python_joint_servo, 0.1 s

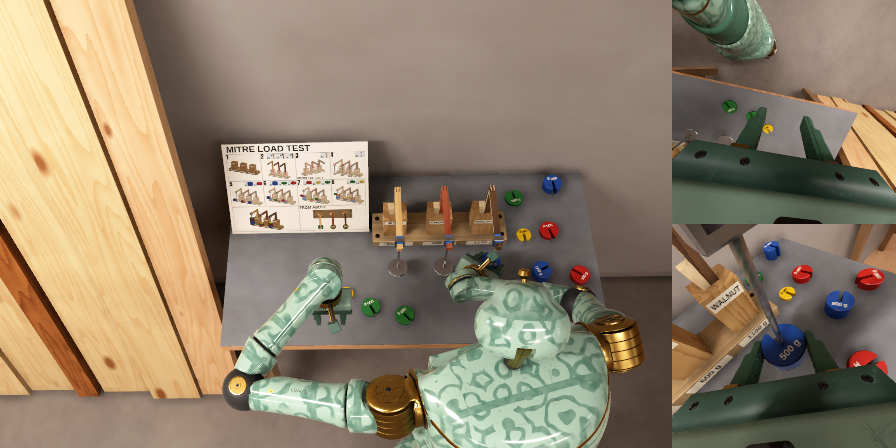R joints 38 17 -70 92 46 -144 -15, 460 -187 94, 47 -63 -62, -80 -60 1, 55. L joints 71 69 -60 129 140 -131 91, 332 302 310, -7 0 -100, 27 96 -2, 48. Torso joints 419. Base. Camera -320 385 1961, 48 -9 -87, -26 -96 -5
right.servo_j([0.655, 0.302, -1.217, 1.597, 0.805, -2.513, -0.259])
right.gripper.move(0.055)
left.servo_j([1.232, 1.206, -1.044, 2.258, 2.447, -2.287, 1.580])
left.gripper.move(0.048)
torso.move(0.419)
base.move(0.000, 0.000, 0.000)

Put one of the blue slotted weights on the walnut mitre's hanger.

right.servo_j([0.655, 0.306, -1.216, 1.600, 0.810, -2.506, -0.263])
right.gripper.move(0.078)
left.servo_j([1.233, 1.205, -1.045, 2.257, 2.448, -2.288, 1.582])
